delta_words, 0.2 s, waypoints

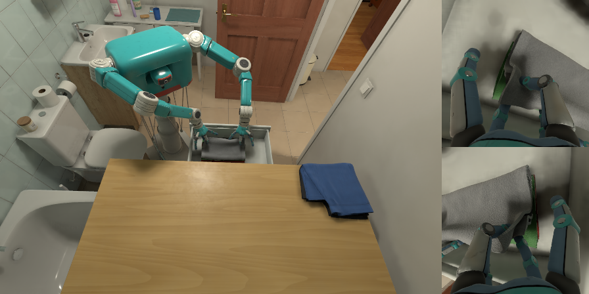R -47 1094 791, 33 92 -23, -51 38 78, 3, tips 0 -15 122, 75 0 122, 0 2 123, -85 0 117. L 176 1092 792, -3 94 -33, -30 -33 -90, 3, tips 0 17 122, 75 0 122, 0 0 122, -76 0 122. Base. Camera 1881, 4 82 57, 100 -4 0

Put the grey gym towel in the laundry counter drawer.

R down 10 away 7 ccw 2 tipleft 1 close 3t500522486i500500500m500468470r500500500 L down 10 away 8 tipaway 2 cw 1 tipleft 1 close 3t500478487i500500500m500529472r501500500 B500500500
